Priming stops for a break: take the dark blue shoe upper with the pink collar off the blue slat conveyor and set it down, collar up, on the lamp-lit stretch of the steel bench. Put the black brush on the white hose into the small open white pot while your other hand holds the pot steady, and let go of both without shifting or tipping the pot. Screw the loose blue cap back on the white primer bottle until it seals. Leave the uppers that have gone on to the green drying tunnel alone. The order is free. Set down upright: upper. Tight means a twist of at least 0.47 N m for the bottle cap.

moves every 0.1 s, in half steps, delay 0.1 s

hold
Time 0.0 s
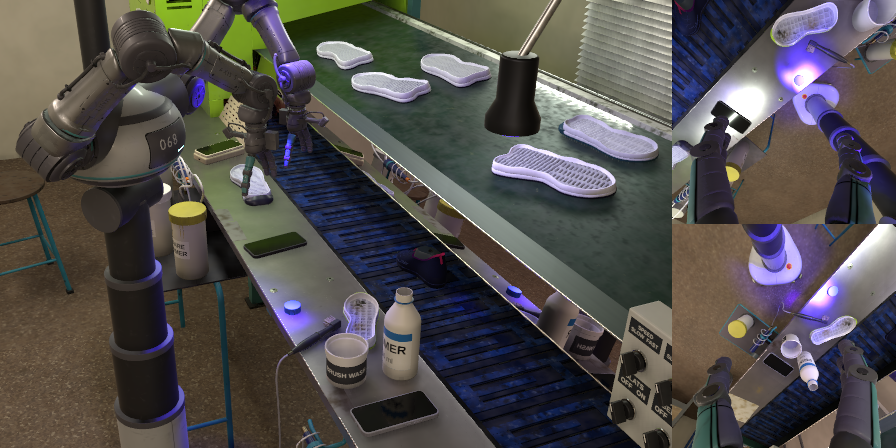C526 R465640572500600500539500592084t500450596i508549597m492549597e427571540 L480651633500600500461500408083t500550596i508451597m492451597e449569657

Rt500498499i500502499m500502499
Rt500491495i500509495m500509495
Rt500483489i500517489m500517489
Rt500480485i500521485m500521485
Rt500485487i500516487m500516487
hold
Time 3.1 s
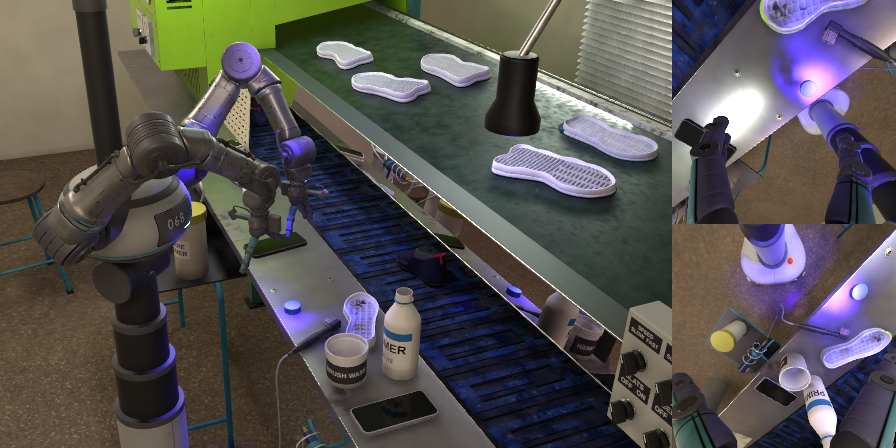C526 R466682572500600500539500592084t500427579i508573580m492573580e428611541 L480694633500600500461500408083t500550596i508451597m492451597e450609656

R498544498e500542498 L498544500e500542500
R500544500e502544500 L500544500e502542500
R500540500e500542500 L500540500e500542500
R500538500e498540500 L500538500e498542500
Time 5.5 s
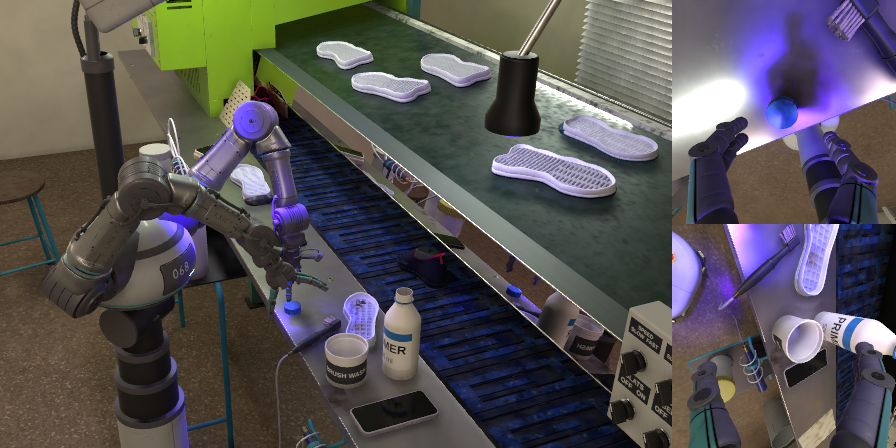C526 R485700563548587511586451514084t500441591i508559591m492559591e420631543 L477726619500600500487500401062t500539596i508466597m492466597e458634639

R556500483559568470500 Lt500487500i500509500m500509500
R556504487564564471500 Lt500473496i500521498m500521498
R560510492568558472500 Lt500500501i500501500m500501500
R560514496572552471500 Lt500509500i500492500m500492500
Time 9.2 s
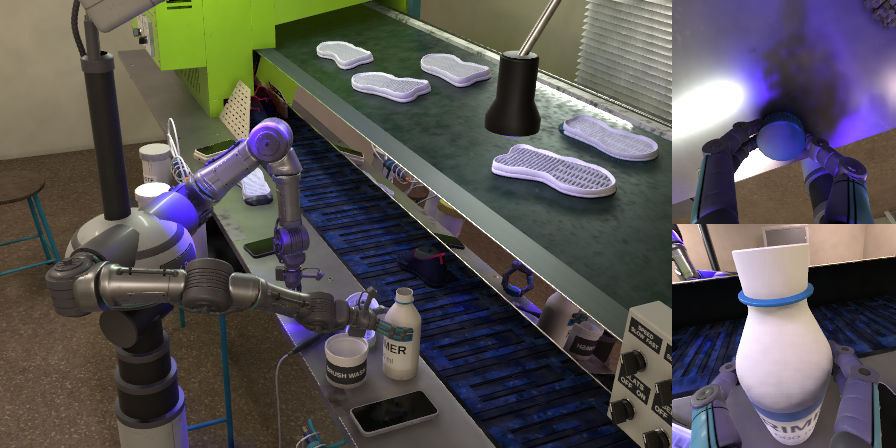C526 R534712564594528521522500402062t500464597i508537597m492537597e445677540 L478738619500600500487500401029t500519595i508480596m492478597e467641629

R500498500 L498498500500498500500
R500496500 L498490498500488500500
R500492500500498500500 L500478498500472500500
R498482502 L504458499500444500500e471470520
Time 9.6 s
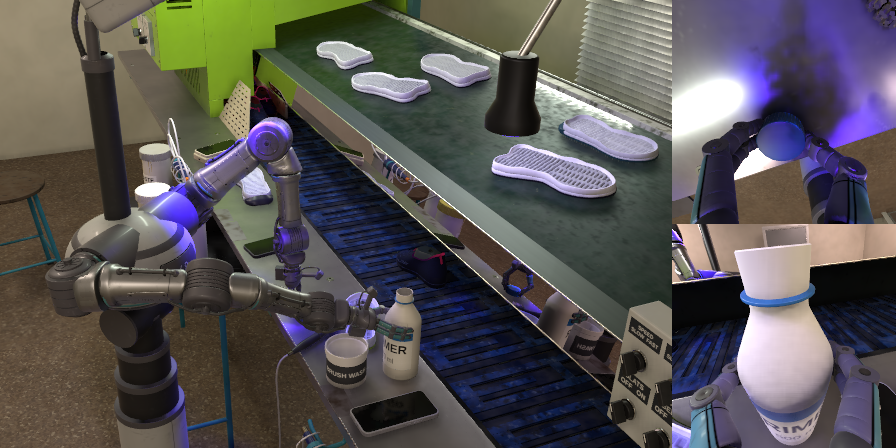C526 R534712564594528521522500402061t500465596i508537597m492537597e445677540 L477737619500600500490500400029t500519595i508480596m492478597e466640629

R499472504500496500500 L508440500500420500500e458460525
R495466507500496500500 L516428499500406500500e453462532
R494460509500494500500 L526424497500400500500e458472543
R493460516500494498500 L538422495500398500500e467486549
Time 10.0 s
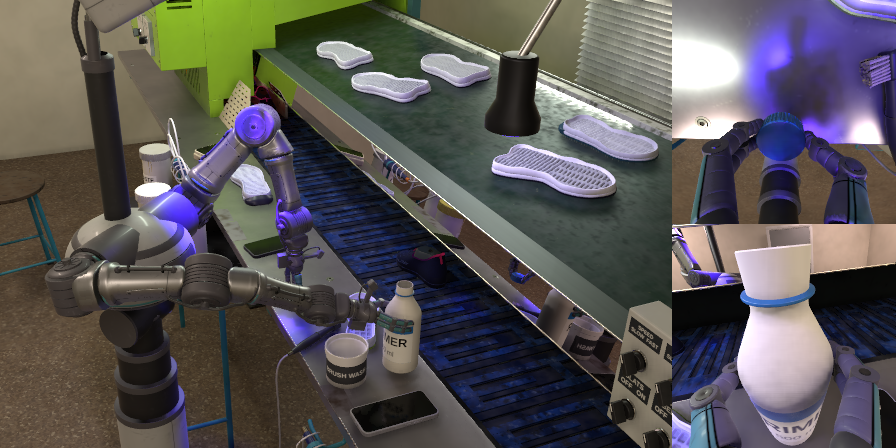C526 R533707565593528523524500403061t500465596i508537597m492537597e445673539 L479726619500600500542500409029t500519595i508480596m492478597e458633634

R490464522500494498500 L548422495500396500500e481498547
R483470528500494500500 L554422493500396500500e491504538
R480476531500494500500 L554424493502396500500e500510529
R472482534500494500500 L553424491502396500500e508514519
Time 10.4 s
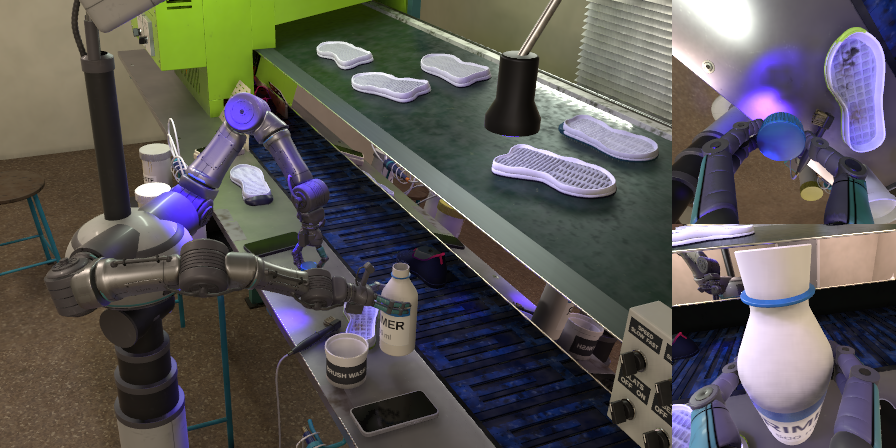C526 R531700570592528527528500404061t500465596i508537597m492537597e443667540 L489709618500600500593500462029t500519595i508480596m492478597e454632644

R466488535500494500500 L553426487500396500500e516514509
R460490533500494500500 L549428478500396500500e522514496
R457492531500494500500 L543430469500396500500e527516484
R454494525500494500500 L539432460500396500500e528514468
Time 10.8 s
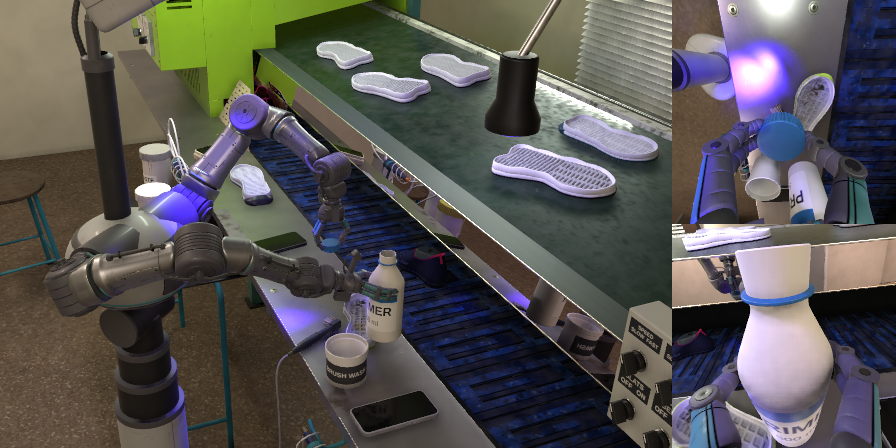C526 R524697577591528531533500405061t500465596i508537597m492537597e442660541 L500693615500600500593500537029t500519595i508480596m492479597e457635646

R452496524500494500500 L537434452500394500500e527508450
R453498518500494500500 L533438442500394500500e526508434
R458498513500494500500 L531440439500398500500e526514427
R465496509 L527448442500410500500e524516424
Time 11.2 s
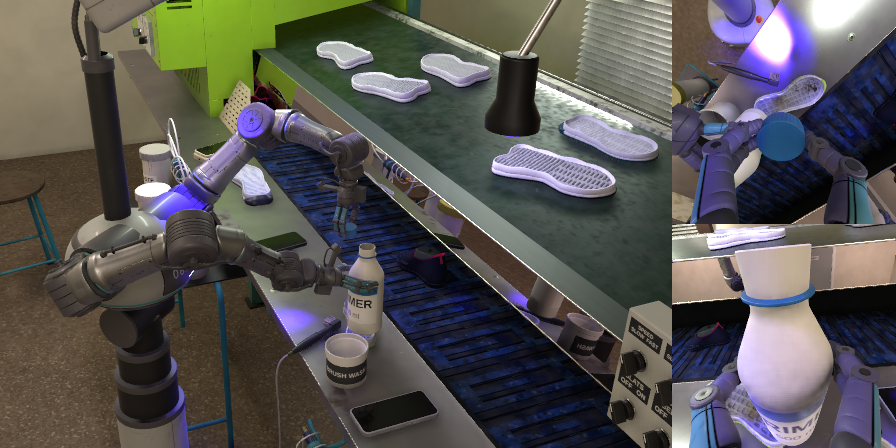C526 R515697582589528535537500407061t500465596i508537597m492537597e439654540 L508679605500600500542500591029t500519595i508480596m492479597e462637636

R473496507500498500500 L523456451500422500500e520520425
R481498506500498500500 L515468464500444498500e515520442
R488500502 L510480480500466498500e511520463
L504490491500484500500e507512482
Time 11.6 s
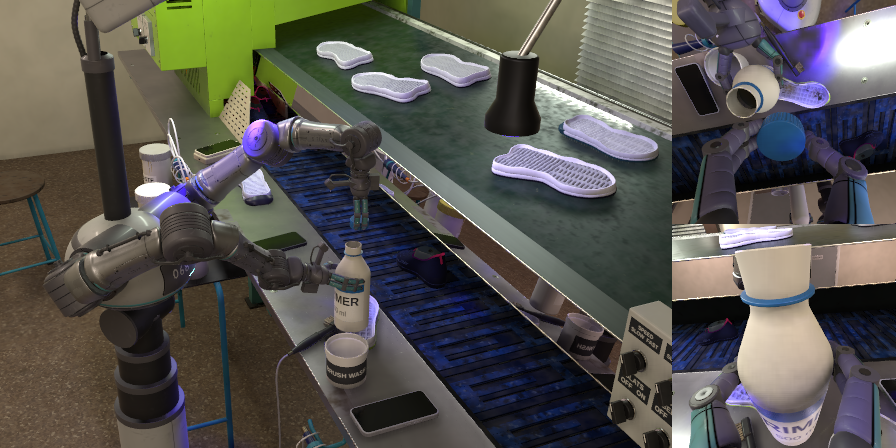C526 R509697584589528537539500408061t500465596i508537597m492537597e437651539 L513670594500600500487500599029t500519595i508480596m492479597e466641621

hold
L500498500
hold
hold
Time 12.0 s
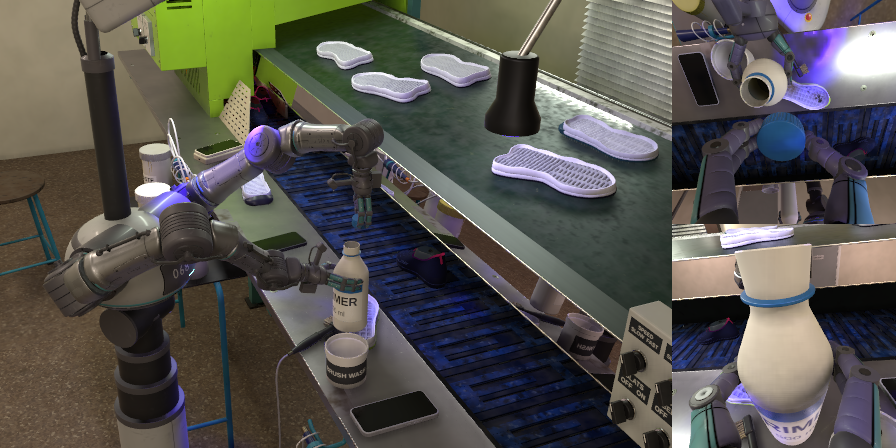C526 R508697584588528537539500408061t500465596i508537597m492537597e437650539 L514669593500600500480500598029t500519595i508480596m492479597e467643619

L497502496500494498500
L492504489500484498500
L487508478500468500500
L482512469500456500500t500465476i500532483m500534482
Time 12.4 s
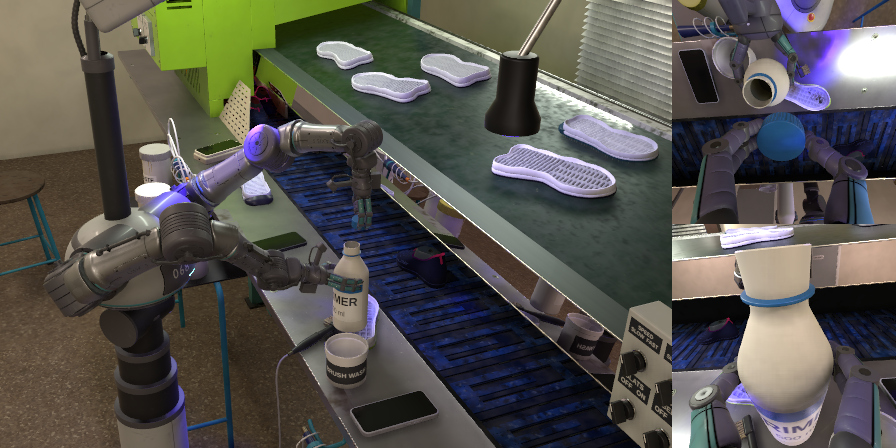C526 R508697584588528537539500408061t500465596i508537597m492537597e437650539 L513670592500600500475500597029t500519595i508480596m492479597e467642619

L481518467500454500500
L482520471500458500500
L488516480500472500500
L494510489500486500500
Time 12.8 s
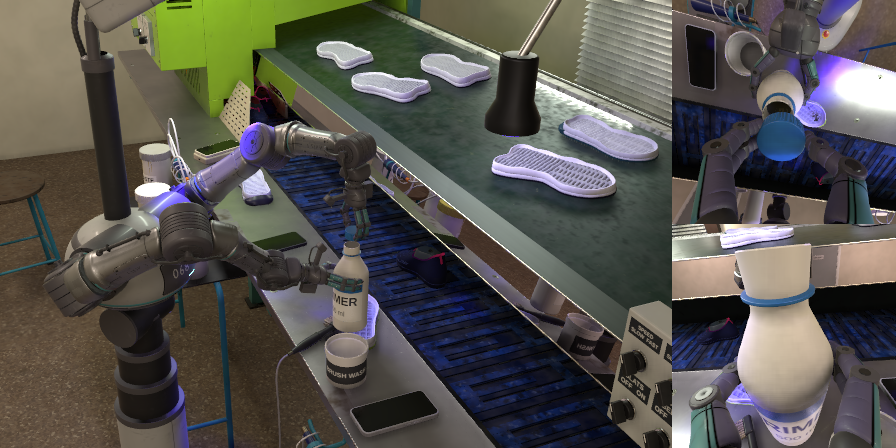C526 R508697584588528537539500408061t500465596i508537597m492537597e437650539 L510673585500600500446500584029t500519595i508480596m492479597e465641617

L497506496500494500500
hold
hold
hold
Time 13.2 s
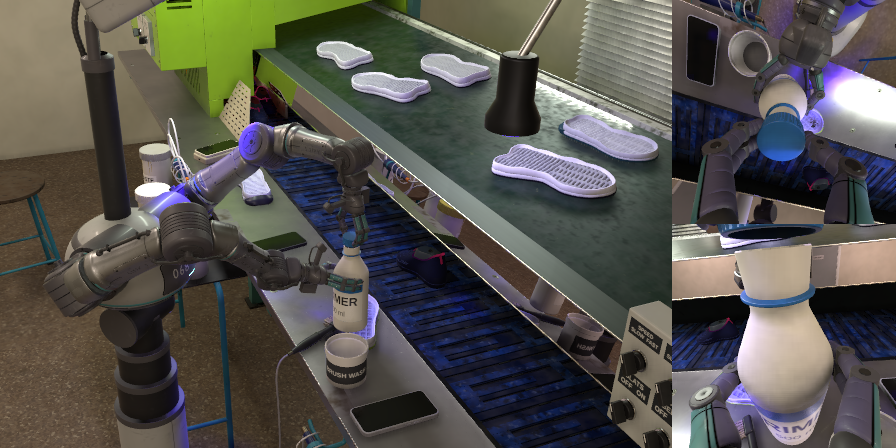C526 R508697584588528537539500408061t500465596i508537597m492537597e437650539 L509675584500600500440500580029t500519595i508480596m492479597e465640617

hold
hold
L498500500
L498502500
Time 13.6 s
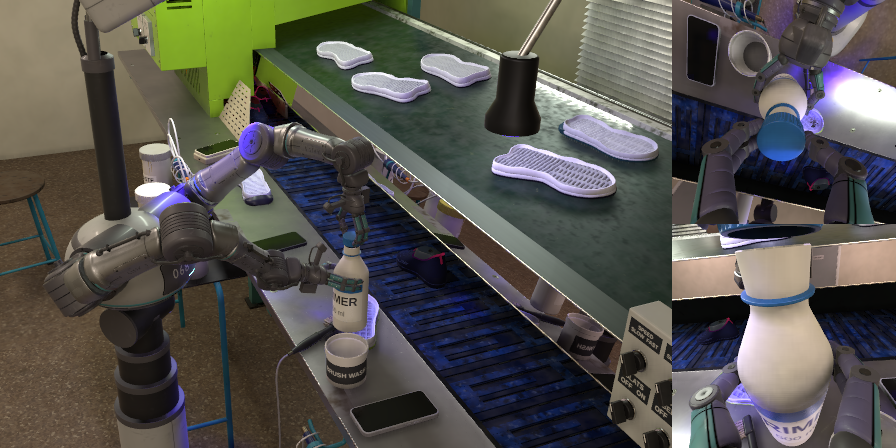C526 R508697584588528537539500408061t500465596i508537597m492537597e437650539 L509675584500600500440500580029t500519595i508480596m492479597e465640617

L498506500
L498510500
L498514500
L498512500
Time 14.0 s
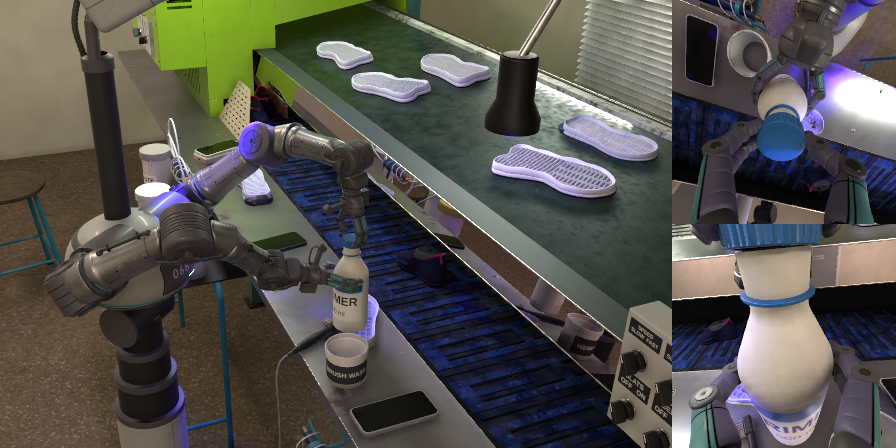C526 R508697584588528537539500408061t500465596i508537597m492537597e437650539 L509676584500600500440500580029t500519595i508480596m492479597e465640618

L498508500
L500504500
hold
hold
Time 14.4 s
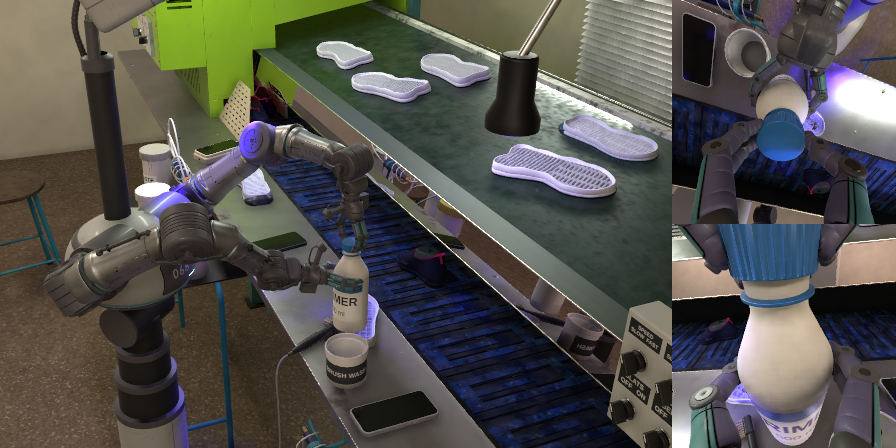C526 R508697584588528537539500408061t500465596i508537597m492537597e437650539 L509678584500600500440500580029t500519595i508480596m492479597e465640618

hold
hold
hold
L496498501
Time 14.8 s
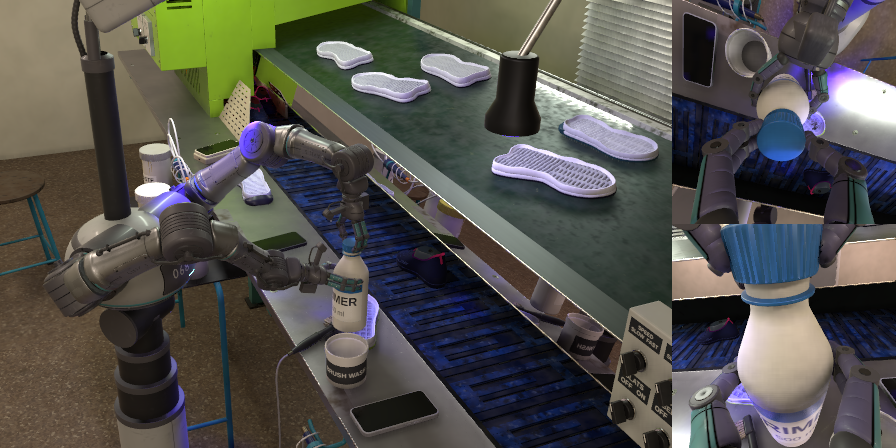C526 R508697584588528537539500408061t500465596i508537597m492537597e437650539 L509678584500600500440500580029t500519595i508480596m492479597e465640618

hold
hold
hold
L500500500500524502500
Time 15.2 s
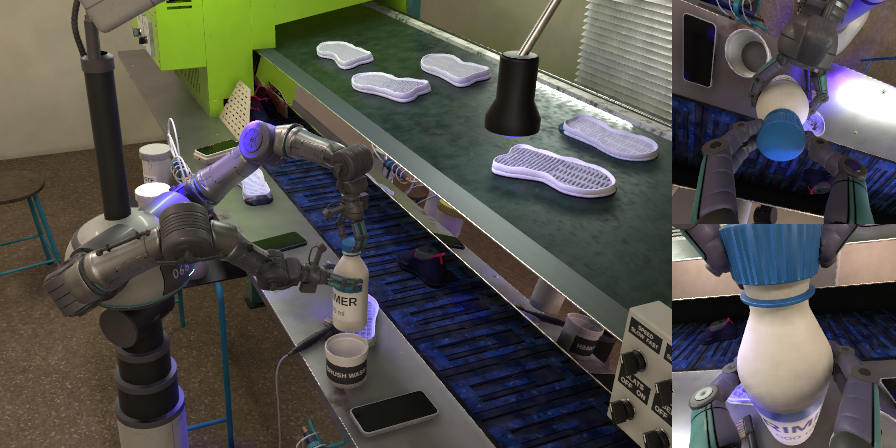C526 R508697584588528537539500408061t500465596i508537597m492537597e437650539 L508678584500600500440500580029t500519595i508480596m492478597e465640619

L500500502500568502500
L498502502500600500500
L498502502500612500500
L500502502502612500500
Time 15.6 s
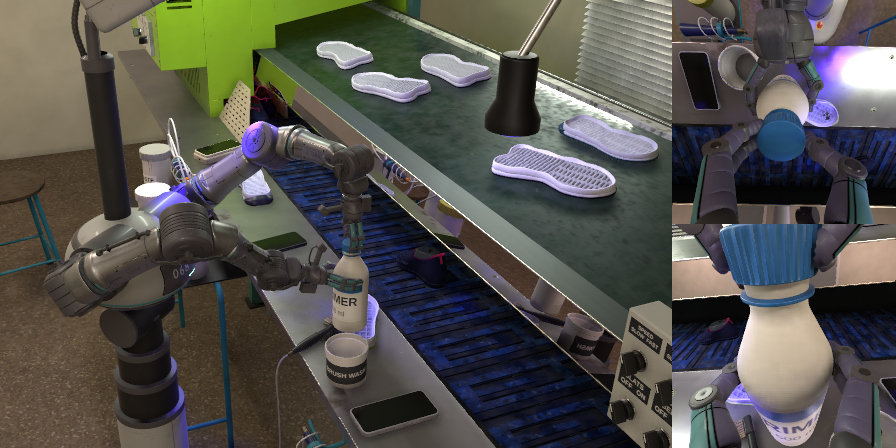C526 R508697584588528537539500408061t500465596i508537597m492537597e437650539 L509679584500600500478500598029t500519595i508480596m492479597e466641620

L502502502502612500500
L500502500500612500500
R498496500 L500502500500614500500
L500502500500614500500
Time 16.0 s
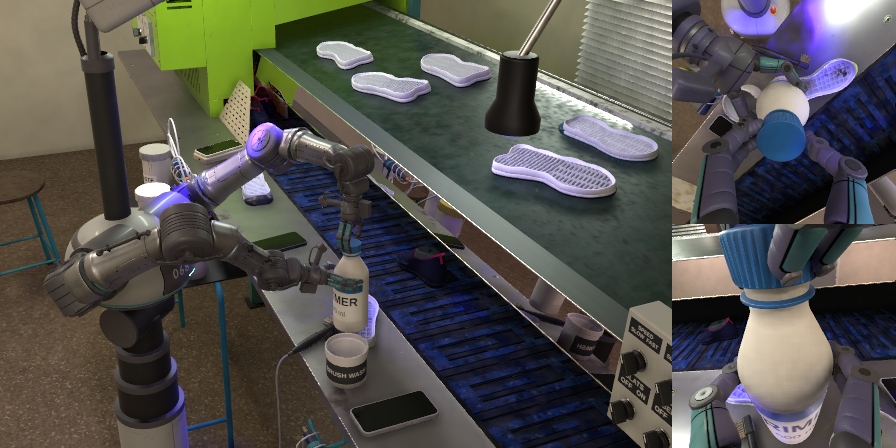C526 R508697584589528537539500408061t500465596i508537597m492537597e437650539 L509679584500600500556500583029t500519595i508480596m492479597e468643622

L500502500500612500500
L502500500500612500500
L502500500500614500500
L500502498500614500500
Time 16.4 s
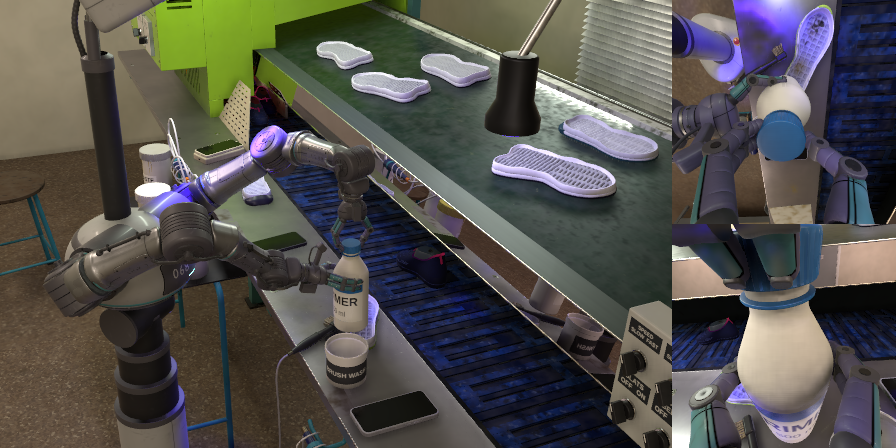C526 R508697584589528537539500408061t500465596i508537597m492537597e437650539 L509679584500600500599500515029t500519595i508480596m492479597e470646623

L500502498500612500500
L500502498500612500500
L500500498500614498500
L498500498500614498500
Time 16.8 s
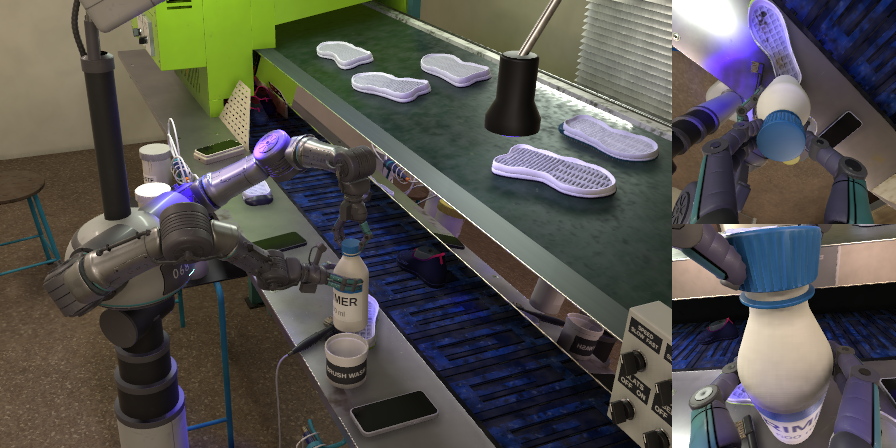C526 R508697584589528537539500408061t500465596i508537597m492537597e437650539 L510679584499600500578501438029t500519595i508480596m492479596e472648623

L498502498500612500500
L498502498500612500500
L498500498498612500500
L498500498500614500500
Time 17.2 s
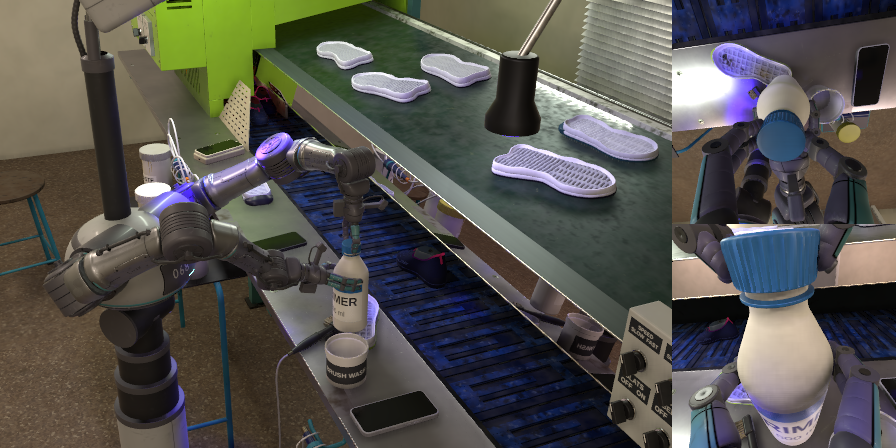C526 R508697584589528537539499408061t500465596i508537597m492537597e437650539 L509679584500600500508500400029t500519595i508480596m492479596e473650623

L498502498500614500500
L496502499500606500500t500465477m500534481
L496500501498594500500
L498500500498578500500
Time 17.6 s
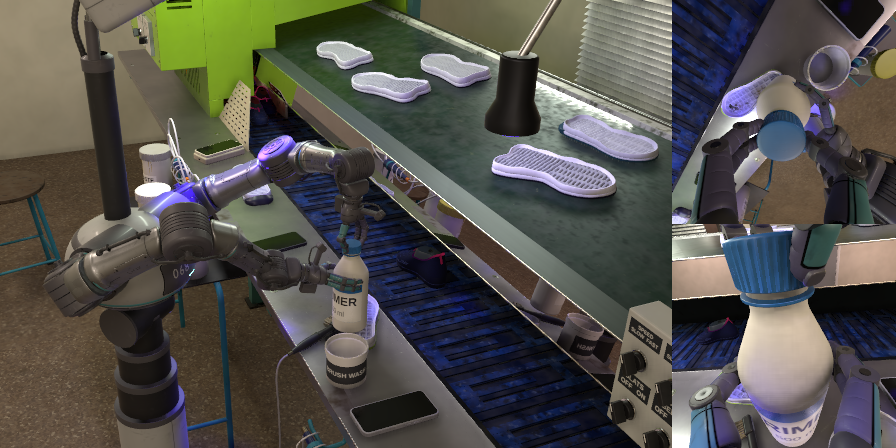C526 R508697584589528537538500408061t500465596i508537597m492537597e437650539 L509679584500600501434501425029t500519595i508480596m492479596e473651624

L498502500500560500500
L498502500500540500500
L498502500500522500500
R498498500500500500500 L498500500500496500500
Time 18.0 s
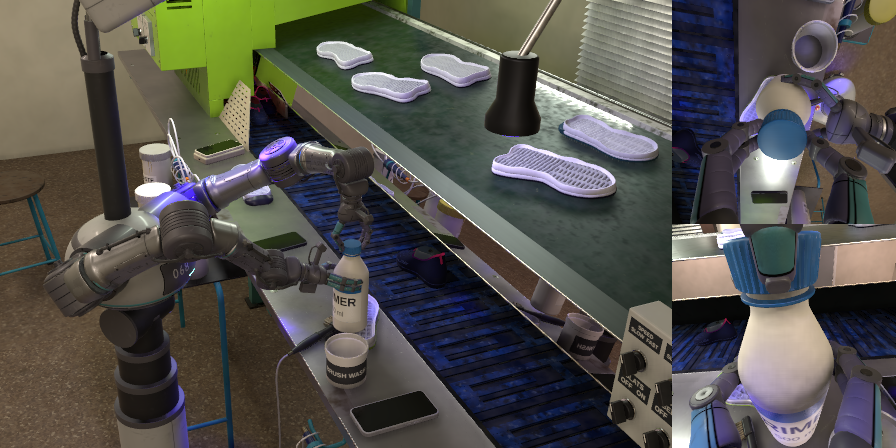C526 R508697584589528535537500407062t500465596i508538597m492537597e437650540 L509679584500600500409500459029t500519595i508480596m492480596e474652624

hold
hold
hold
hold
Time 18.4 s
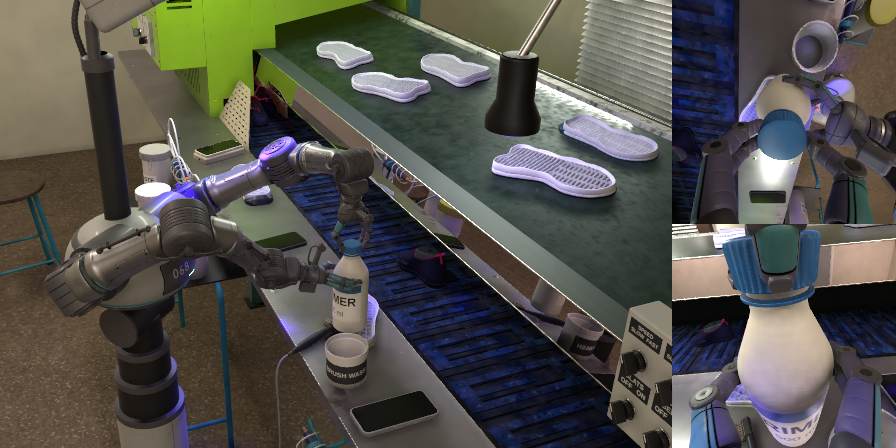C526 R508697584590528533535499406061t500465596i508538597m492537597e437650541 L509679584500600500410500456029t500519595i508480596m492480596e474652624

Lt500471485i500526489m500526488
Lt500489497i500510498m500510498
R500496500500498500500 Lt500501500i500500501m500500501
R500496500500500500500 Li500499500m500499500
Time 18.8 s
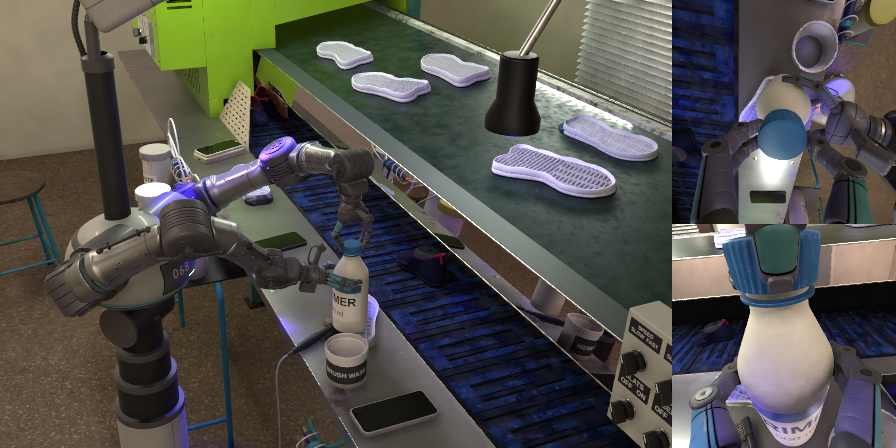C526 R508697584590528534535499406061t500465596i508538597m492537597e437650541 L509679584500600500410500456030t500520595i508479596m492479596e474652624

hold
R498498500500502500500 Lt500500499i500500499m500499500
Lt500502500i500499500m500497500
R498498500500502500500e502502498 Lt500507500i500495500m500493500
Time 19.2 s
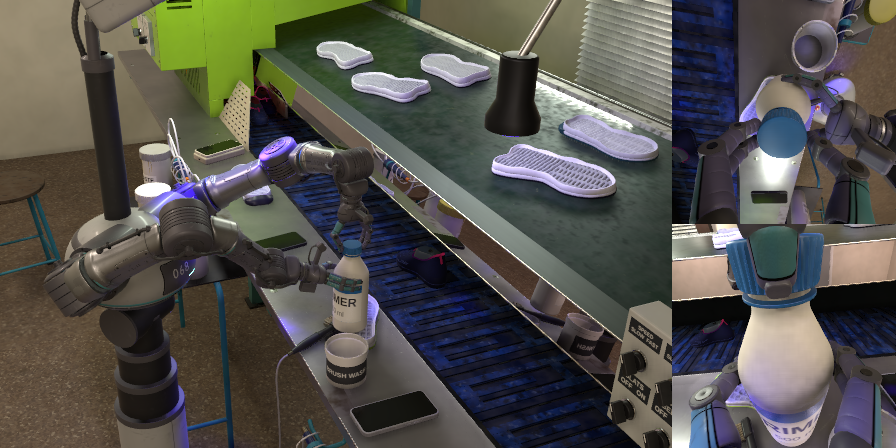C526 R508697584590528533534499406061t500465596i508537597m492537597e437649542 L509679584500600500410500457034t500522595i508477597m492478596e474652624

R498498500502504500500e503506493 L500498500t500510501i500491500m500490500
R498498500e503506495 L500496500t500508501i500493500m500493500
R498498500500504500500e502502500 L498484500i500496500m500497500
R502496500e501500504 L498468500500498500500t500501500
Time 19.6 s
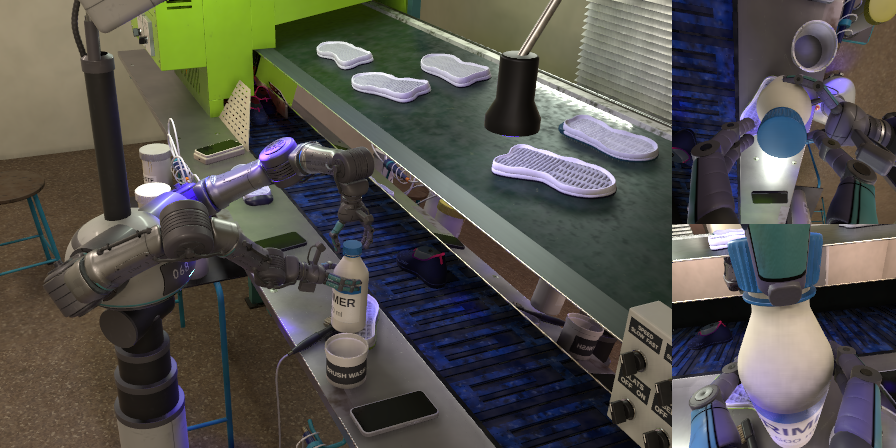C526 R508697584591528531532500405061t500465596i508537597m492537597e437650541 L509679584500600500409500458050t500531596i508470597m492469597e474652624

R521498494500504500500 L498454500500490500500
R544496487e514526499 L500446498500480500500
R565498477500504500500e521542492 L500456498502464498500
R576500464500504500500e522548496 L498474498502448498500
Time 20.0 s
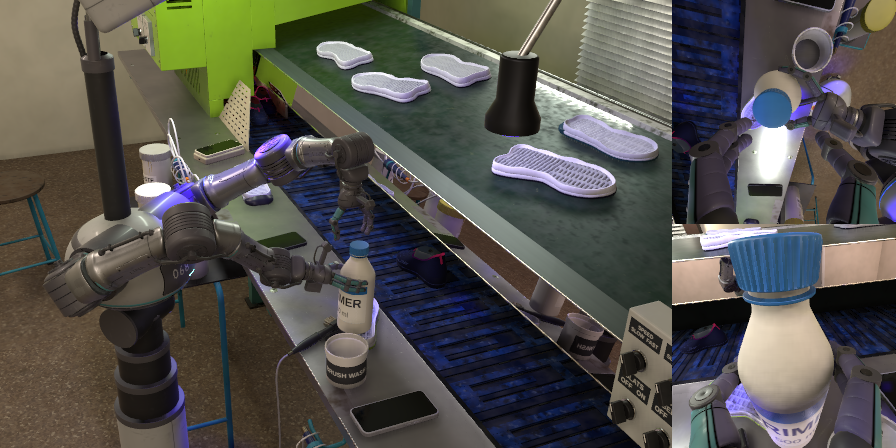C526 R513697583592528528529500404061t500465596i508537597m492537597e438653541 L509671584500600500413500451052t500532596i508469597m492469597e471649619

R575504455500504500500 L494498501502436498500
R565508446 L490522500502428498500t500498500i500502500m500502500
R548522444500504498500 L480548500501424496500t500495500i500505500m500505500
R532534447 L469568498499424496500i500505500m500505500
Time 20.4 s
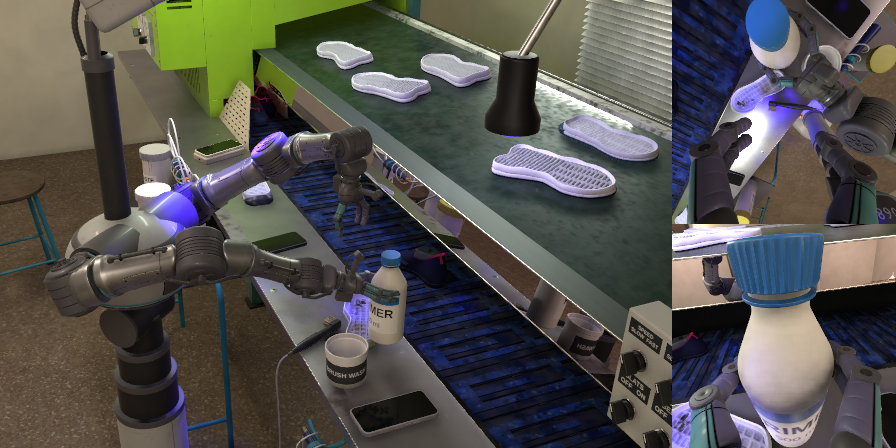C526 R528698574592528526527500404061t500465596i508537597m492537597e443664540 L508670584501600502442502418051t500531596i508469597m492469597e471647620

R519544462500504500500 L459588498499424496500i500504500m500504500
R509546476 L455602497499424496500t500496500i500504500m500504500
R504538487 L453608497499424496500t500487498i500511499m500511499
R501528494500502500500t500534492i500470496m500469495 L451610498499424496500t500498500i500502500m500502500
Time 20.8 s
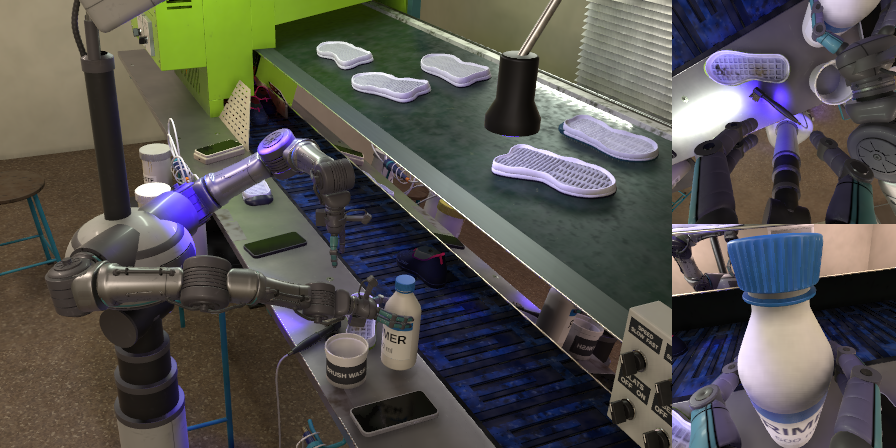C526 R533707565593528524525500403061t500465596i508537597m492537597e445675537 L500688583503600503494503400041t500527596i508474597m492474597e473650631

R498516498t500512500i500489501m500489501 L451610498499424496500t500503500i500498500m500498500
R498506502t500499500i500501500m500501500 L453606497499424496500
L457594498499432496500
Rt500501500 L465578499499444496500
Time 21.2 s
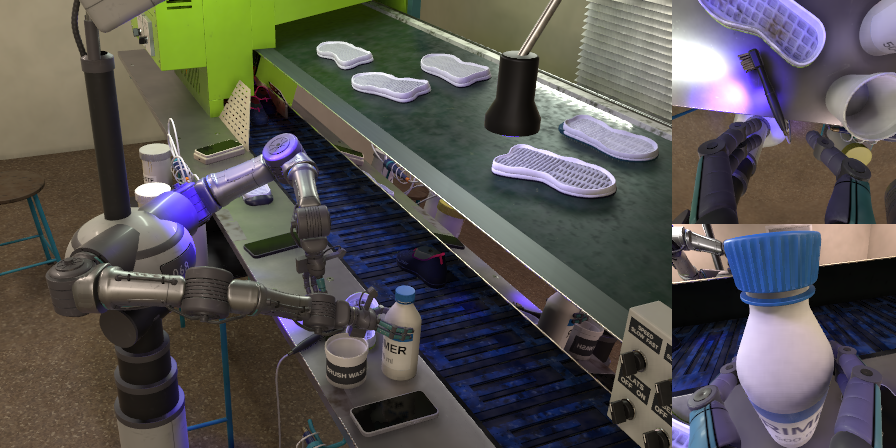C526 R534711564593528523524500403065t500463596i508539597m492539597e445679537 L490711583504600504547502412037t500525596i508476597m492476597e475654633

Rt500501500i500500501m500500501 L475556499500460498500
Rt500499500i500502500m500502500 L485534499500474498500
Rt500493500i500506500m500506500 L494514499
Rt500488500i500509500m500509500 L498504500500496500500
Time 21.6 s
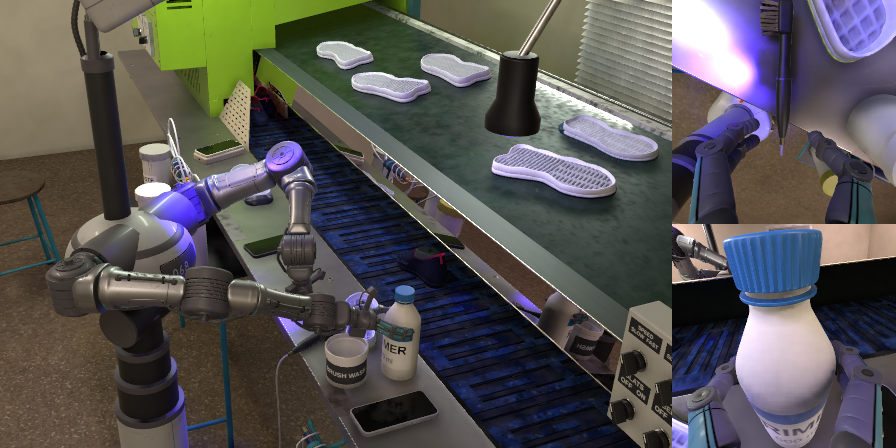C526 R534711564593528523524500403069t500461596i508541597m492541597e445679537 L485724582505600505572500431040t500526596i508475597m492475596e476657630

Rt500491500i500507500m500507500
Rt500497500i500502500m500502500
Ri500498500m500498500
hold
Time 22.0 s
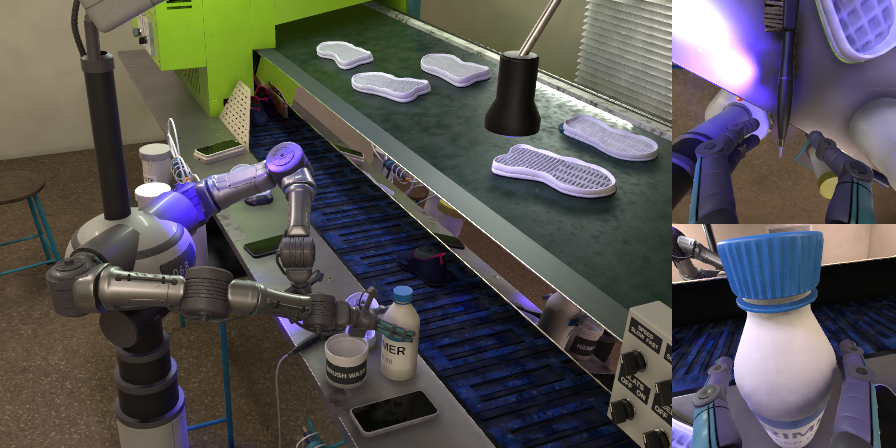C526 R534711564593528523524500403084t500451596i508550597m492549597e445679537 L485724582505600505573500432040t500526596i508475597m492475596e476657629

hold
L502498500
hold
hold
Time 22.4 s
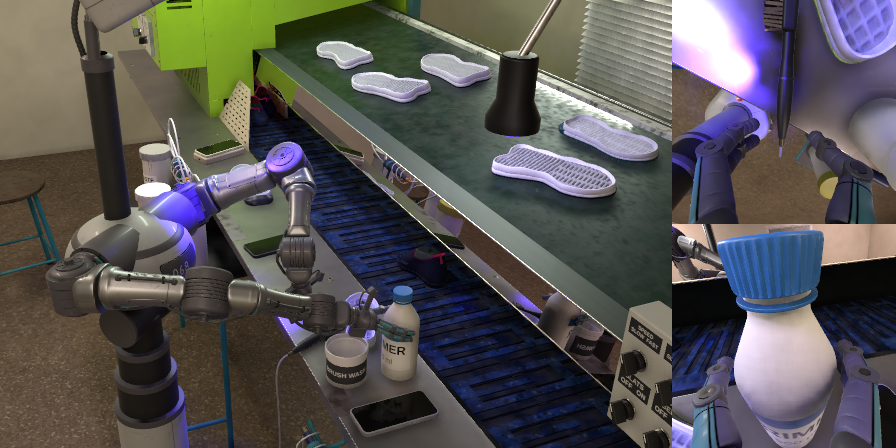C526 R534712564593528523524500403084t500452596i508548597m492547597e445679537 L485724582505600505573500432040t500526596i508475597m492475596e476657629

hold
R489494496t500497499i500503499m500504499 L500508500t500497500i500503500m500503500
R474490493t500493497i500507497m500507497 L500518500t500492499i500506500m500506500
R453482489500498500500t500491495i500509495m500509495 L500534502t500499500i500501500m500501500
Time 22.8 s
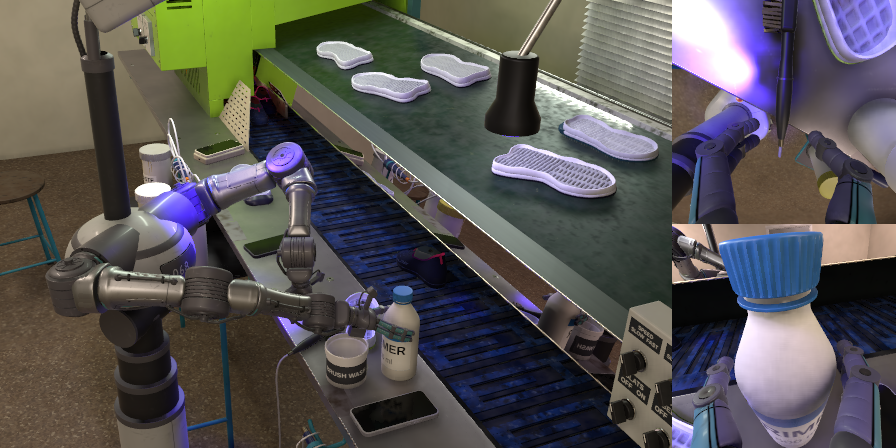C526 R533711564593528523524500403084t500451596i508548597m492548597e445678536 L485725582505600505573500432039t500526596i508475597m492475597e476657629

R435478482500496500500t500501501i500500501m500499501 L502546502t500495500i500504500m500504500
R423484473498484502500t500500501i500501500m500501500 L502550502t500482494i500514496m500514496
R417500464497470507500t500497499i500502499m500503499 L500544502t500497500i500503500m500503500
R413520454498450509500t500494496i500505496m500505496 L500530502t500499501i500503501m500503501
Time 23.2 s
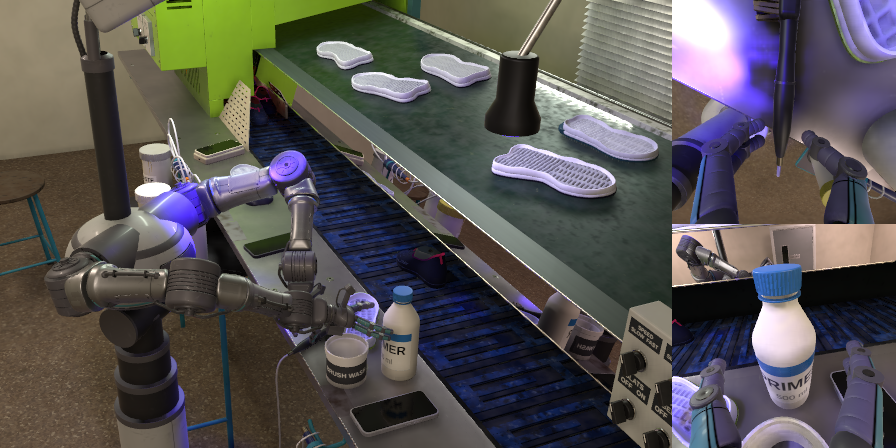C526 R520708560592529527529500404084t500447594i508553595m492553595e440667523 L485734583505600505573500432023t500517595i508482596m492482596e478662627

R416536447496436511500i500504497 L500516502t500501503i500502502m500502502
R425542442494434509500t500498498m500503498 Lt500502501m500499501
R437542441493442505500 L500500500i500505500
R454532454496458503500 Li500506500
